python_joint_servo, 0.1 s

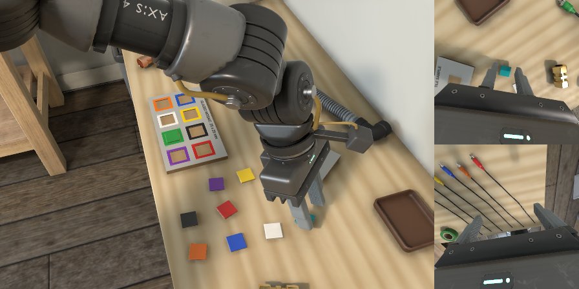R joints 127 -7 -119 89 -57 37 -173, 498 24 114, 0 0 -100, 0 -100 0, 110. L joints -47 131 18 91 -31 29 86, 569 472 34, 23 -25 -94, -74 -67 0, 37. Torso joints 568. Camera 374 209 526, 15 65 -74, 96 -28 -5
right.servo_j([2.219, -0.117, -2.068, 1.556, -0.995, 0.651, -3.012])
right.gripper.move(0.110)
left.servo_j([-0.813, 2.280, 0.315, 1.591, -0.541, 0.510, 1.494])
left.gripper.move(0.037)
torso.move(0.568)

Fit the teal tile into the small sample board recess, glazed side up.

left.servo_j([-0.820, 2.277, 0.317, 1.591, -0.536, 0.502, 1.495])
